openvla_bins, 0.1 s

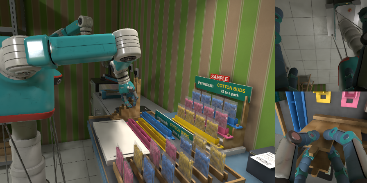R -30 67 983, 29 90 32, -88 12 47, 13, tips 0 -13 123, 14 0 124, 0 14 124, -14 0 124. L -320 -208 1166, -3 98 20, 90 12 -42, 126, tips 0 73 123, 73 0 123, 0 -73 123, -73 0 123. Base. Camera 372, 3 -98 -21

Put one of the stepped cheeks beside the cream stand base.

128 128 128 128 128 128 0 128 128 128 127 128 128 128 127 128 128 128 128 128 128 128 128 128 128 255 128 128 128 128 128 128 128 128 128 128 128 128 128 128 128
